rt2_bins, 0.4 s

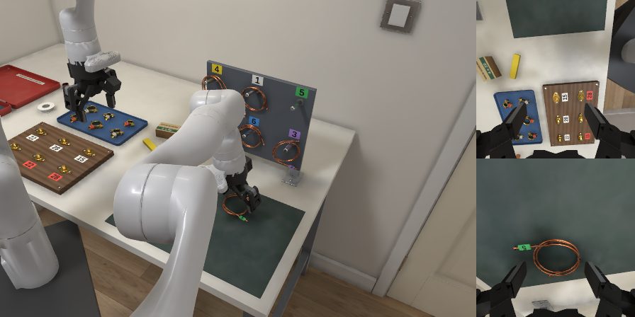R 544 266 27, 24 8 -97, -33 94 0, 85. L 285 561 187, 0 0 -100, -87 -50 1, 85. Camera 205 -308 687, 39 68 -62, 88 -47 5

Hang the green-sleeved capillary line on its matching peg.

0 128 128 121 128 128 128 0 128 128 128 128 128 128 1
